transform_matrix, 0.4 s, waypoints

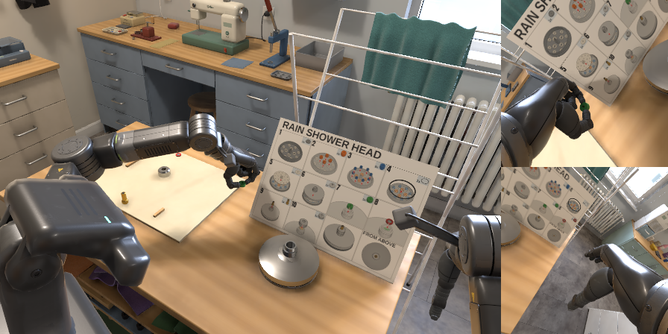R 557 -276 255, 0 0 -100, 97 24 0, 96, tips 15 -12 123, 21 106 124, 4 106 125, -13 107 122, -28 104 102. L 611 269 102, 1 0 -100, -98 20 0, 6, tips 18 -31 107, 19 -61 108, 6 -44 67, -10 -41 59, -21 -41 54. Base. Camera 61 -323 748, 57 58 -58, 73 -68 3
right matrix: -0.236 0.972 -0.002 0.557 0.972 0.236 0.000 -0.276 0.000 -0.002 -1.000 0.255; gripper: 0.096; thumb: 0.015 -0.012 0.123; index: 0.021 0.106 0.124; middle: 0.004 0.106 0.125; ring: -0.013 0.107 0.122; little: -0.028 0.104 0.102
left matrix: -0.201 -0.980 0.005 0.611 -0.980 0.201 0.004 0.269 -0.005 -0.004 -1.000 0.102; gripper: 0.006; thumb: 0.018 -0.031 0.107; index: 0.019 -0.061 0.108; middle: 0.006 -0.044 0.067; ring: -0.010 -0.041 0.059; little: -0.021 -0.041 0.054
base: 0.000 0.000 0.000

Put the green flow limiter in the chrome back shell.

right matrix: -0.236 0.972 -0.002 0.557 0.972 0.236 -0.001 -0.277 0.000 -0.002 -1.000 0.254
left matrix: -0.283 -0.959 -0.005 0.580 -0.959 0.283 0.003 0.124 -0.001 0.006 -1.000 0.101; gripper: 0.002; thumb: 0.018 -0.033 0.105; index: 0.019 -0.057 0.106; ring: -0.010 -0.041 0.060
